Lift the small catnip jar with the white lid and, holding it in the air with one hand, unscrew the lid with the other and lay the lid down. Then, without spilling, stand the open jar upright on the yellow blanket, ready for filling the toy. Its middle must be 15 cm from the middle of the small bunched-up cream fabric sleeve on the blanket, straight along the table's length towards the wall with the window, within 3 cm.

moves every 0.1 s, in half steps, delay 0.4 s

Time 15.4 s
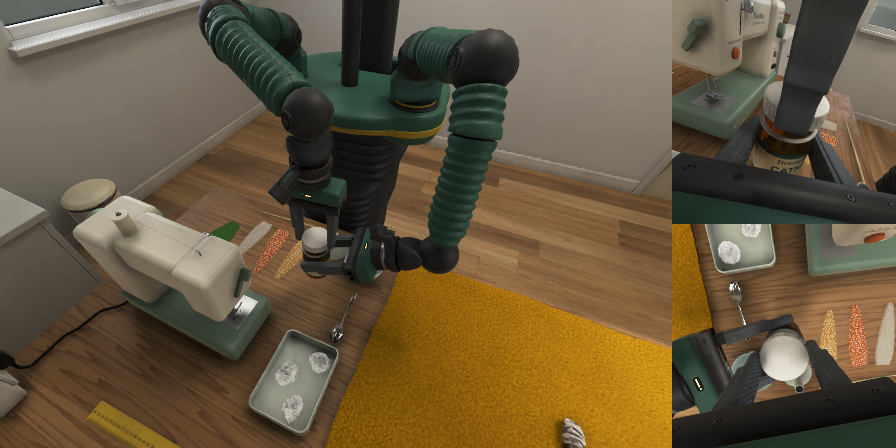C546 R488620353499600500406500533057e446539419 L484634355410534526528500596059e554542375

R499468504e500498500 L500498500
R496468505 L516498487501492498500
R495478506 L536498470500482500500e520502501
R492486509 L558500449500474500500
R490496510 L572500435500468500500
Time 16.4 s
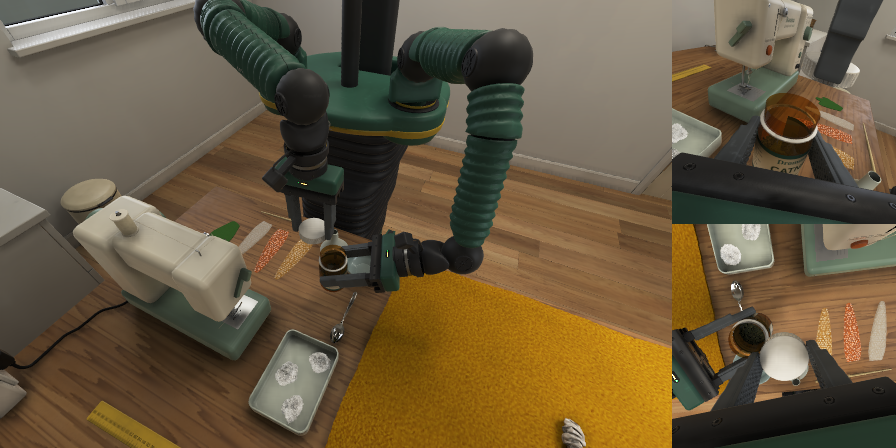C546 R487614354500600500406500533057e444537420 L495634344407534510511500599059e561542375

R494608508e497560487 L582502430500464500500
R498600506e503562487 L583500431500464500500
R497590503e508556491 L583500431498464499500
R499572502e512548492 L583500431498464499500
R499556502 L583500431499464502500
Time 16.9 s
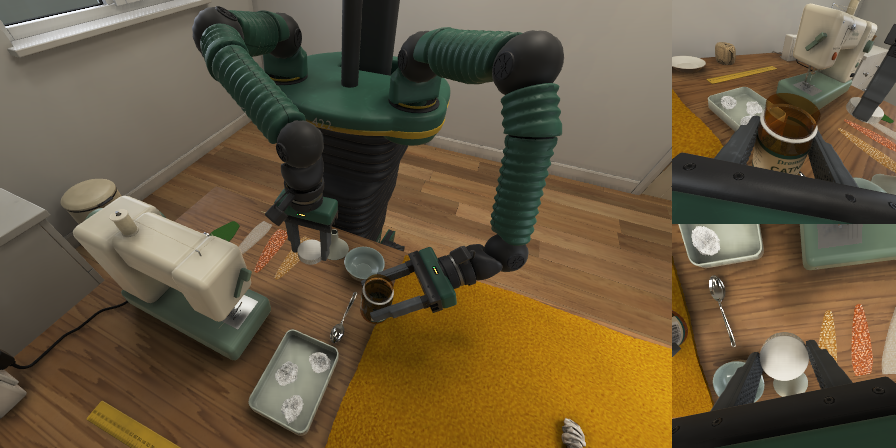C546 R484636356500600501406500533057e442545418 L517635325408534479478500598059e573543378

R500534503 L583500431500464500500e520520504
R499520504 L583502431498466499500e513524500
R497508503 L580510434498470499500
L577520439500474500500
L561526452500482500500
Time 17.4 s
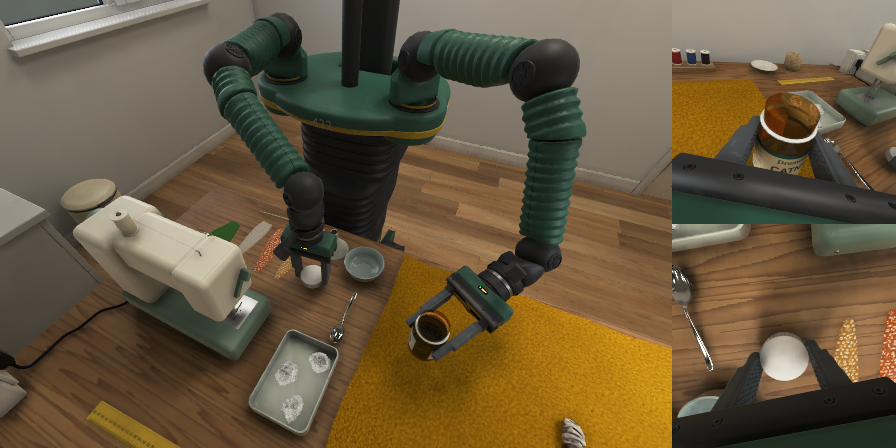C546 R484659357500600501406500533057e444559416 L539636306420534451448500585059e582547380

L542524465
L521514484498496499500
hold
hold
hold
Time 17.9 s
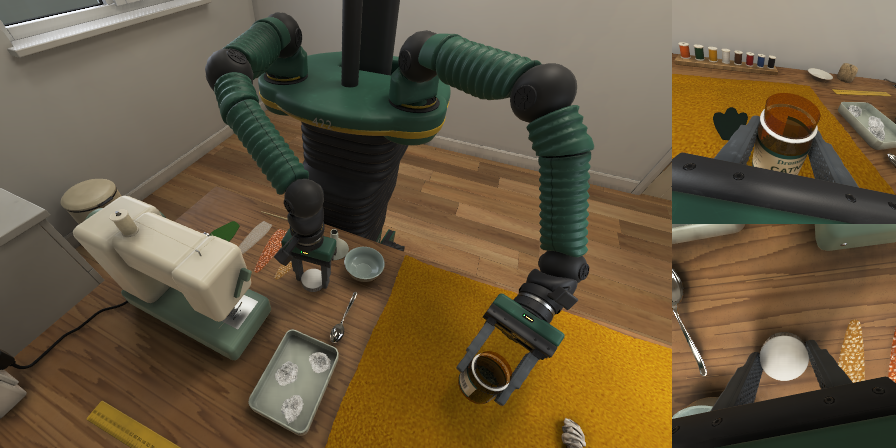C546 R484662357500600500406500533057e444561416 L560641289433534434429499571059e586557381

hold
hold
hold
L496496502
hold
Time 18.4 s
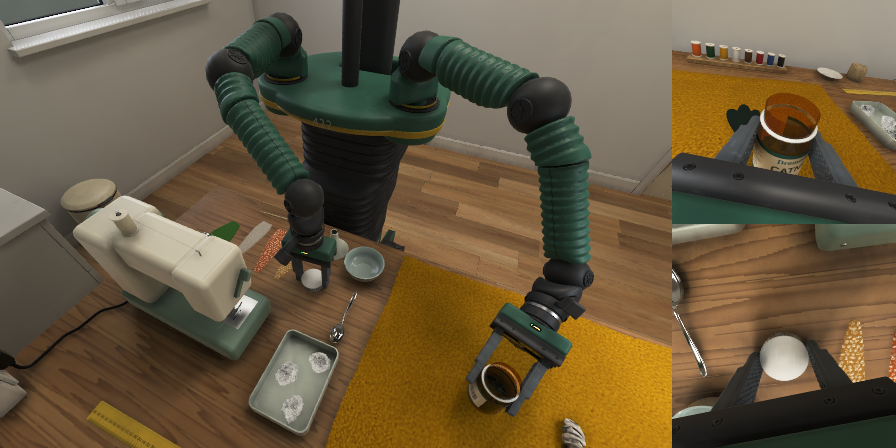C546 R484662357500600500406500533057e444561416 L563643287435534432428500569059e586561381

hold
hold
R499498502499500502525
hold
R500496503500500500500
L500494503
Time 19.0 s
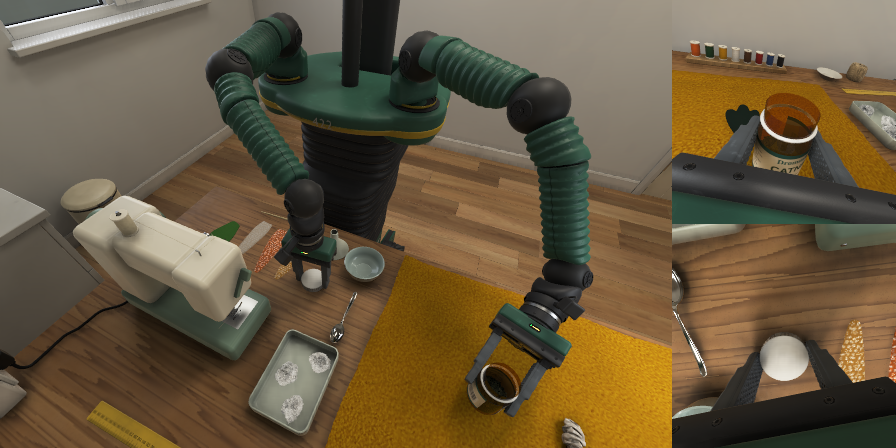C546 R484662357500600500406500533057e444561416 L562643287435534432428500569059e586561381

R497488503 L500500503
R499474502 L500510503
R499458502 L497518503
R499446504 L499520502
R497432510 L500518503
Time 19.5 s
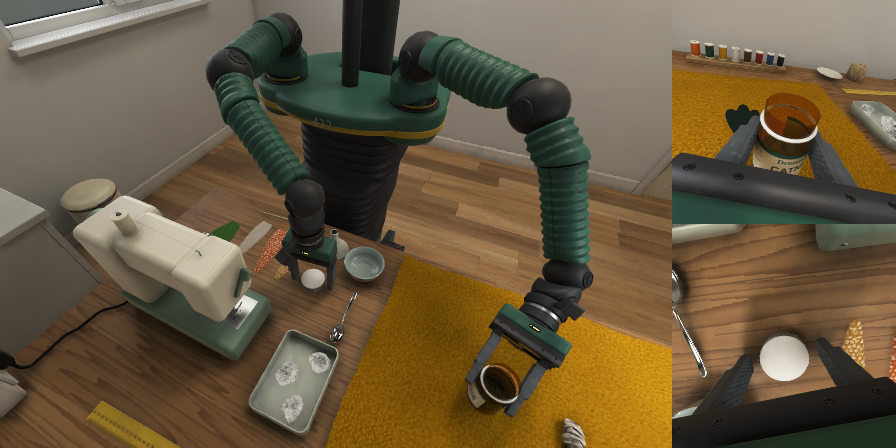C546 R484662357500600500406500533082e444561416 L562644287435534432428500569059e586561381

R490424518 L499514504
R480422530e466450519 L499510504
R471424541e456450525
R469434544 L500498503
R474450538 L499498504
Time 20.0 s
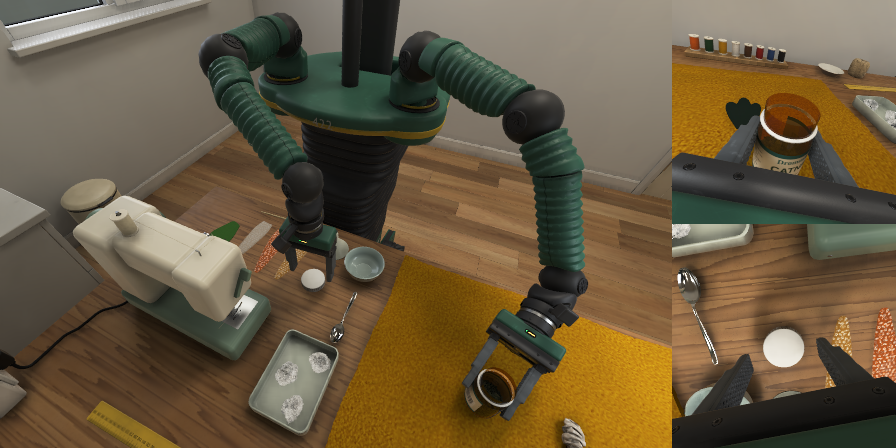C546 R484651357500600500406500533082e442553417 L562649287434534433428500570059e586566381

R483468527
hold
hold
R499498502 L499496502
hold
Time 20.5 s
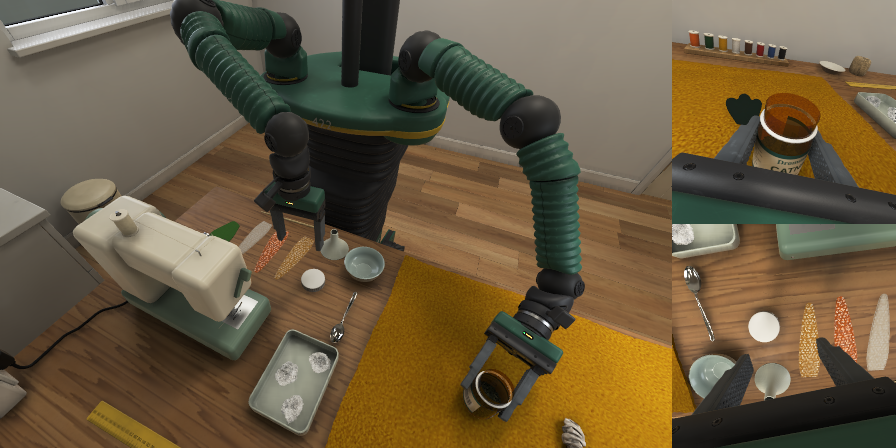C546 R478634366500600499406500533082e431538424 L563651287435534432428500570059e586568381

L499496502500500500533
hold
hold
hold
R500496503
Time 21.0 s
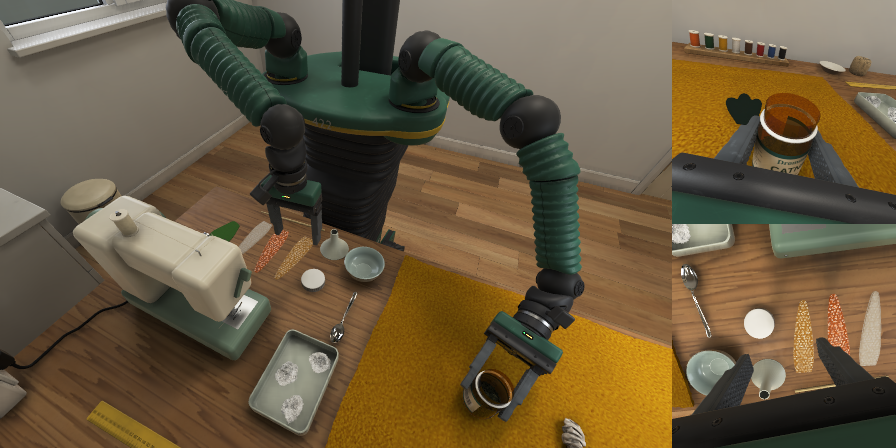C546 R477632367500600500406500533082e430537425 L563651287435534432428500569059e586568381

L499496504
L507492511
L518484522
L532474537
L541466547
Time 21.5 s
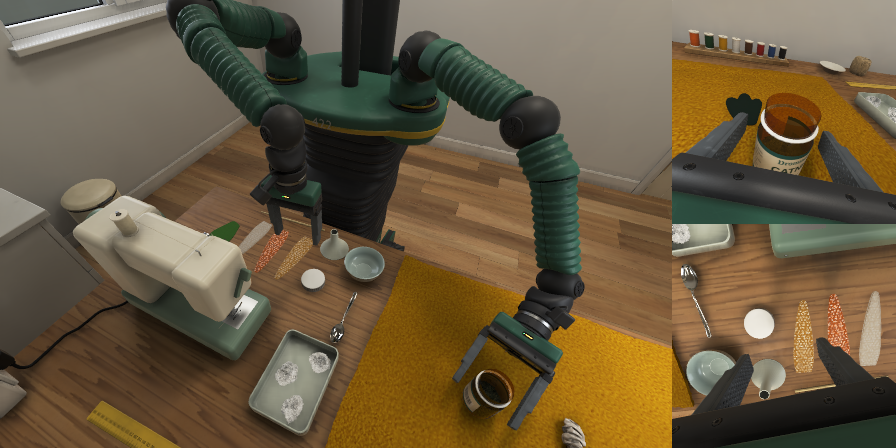C546 R477632367500600500406500533082e430537425 L563651287435534432428500569092e586569381

L548456552
L548444552e520446517
L541442547e513446516
L532448537e512454517
L519462524
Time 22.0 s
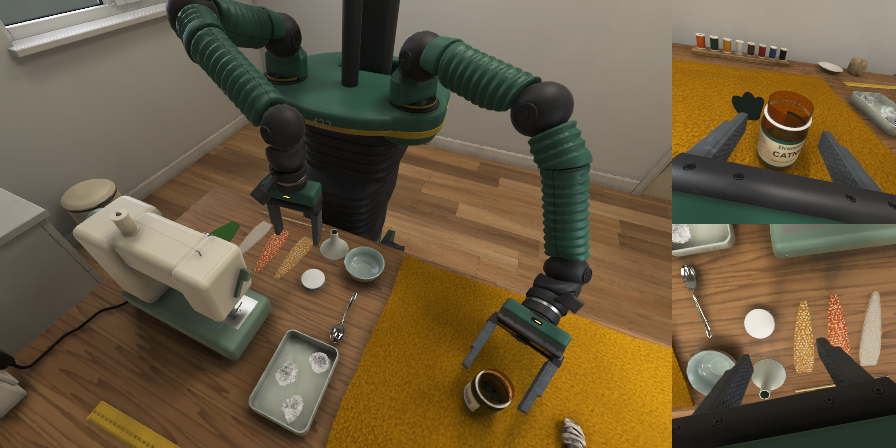C546 R477632367500600500406500533082e430537425 L569647293435534432428500569092e590562383

L508480512
hold
hold
hold
hold
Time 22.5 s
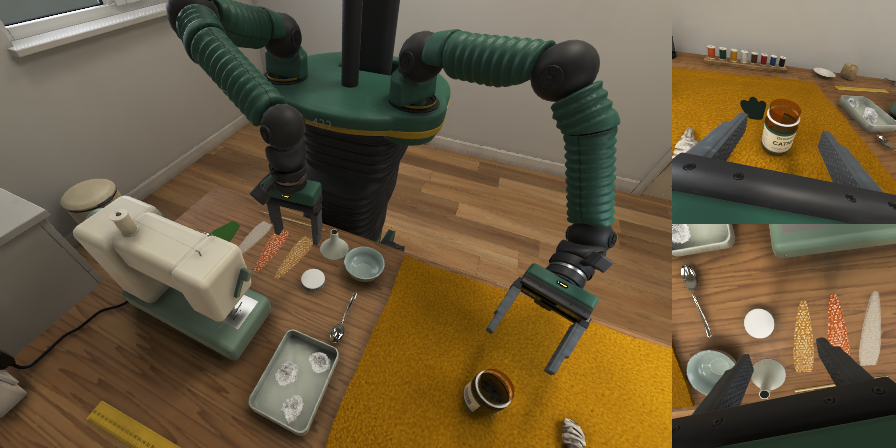C546 R477632367500600500406500533082e430537425 L579635304435534432428500569092e595548388

hold
hold
hold
hold
hold
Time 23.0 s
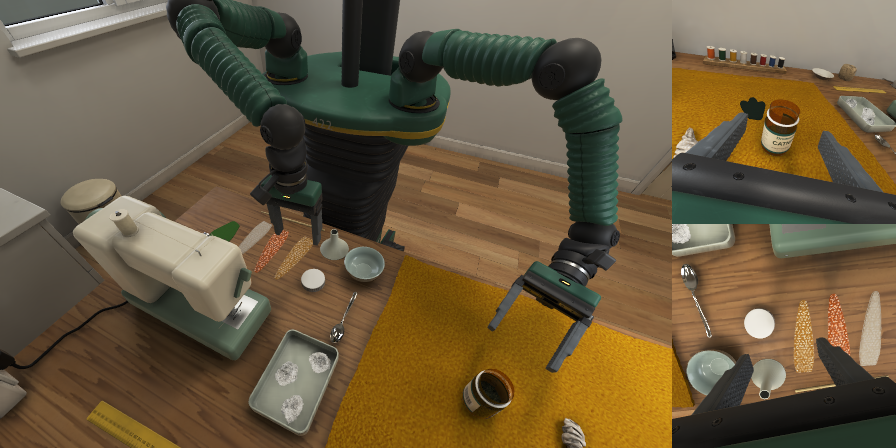C546 R477632367500600500406500533082e430537425 L579635304435534432428500569092e595548388

hold
hold
hold
hold
hold
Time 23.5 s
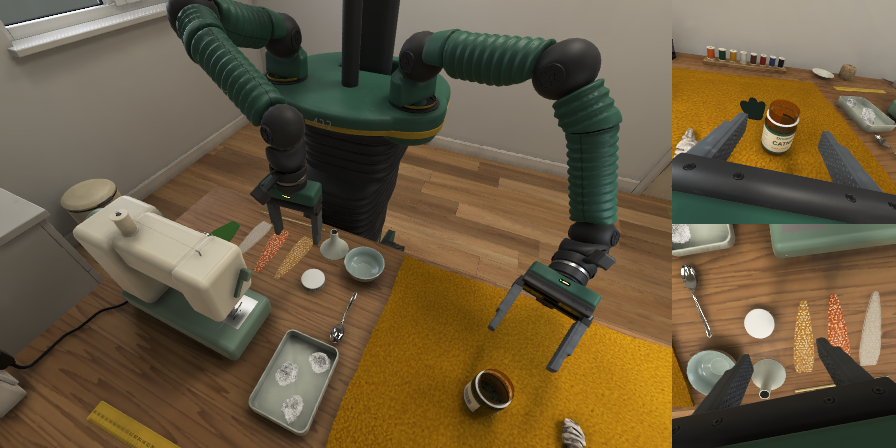C546 R477632367500600500406500533082e430537425 L579635304435534432428500569092e595548388

done
